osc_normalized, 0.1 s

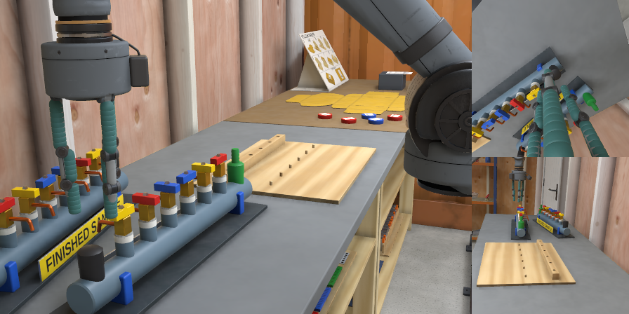R 606 156 163, 1 0 -100, -9 100 0, 44. Base. Camera 178 684 397, 39 -88 -27, -92 -40 -2

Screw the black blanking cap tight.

[-0.057, -0.052, 0.065, 0.000, 0.000, 0.000, 0.31, 0.000, 0.000, 0.000]
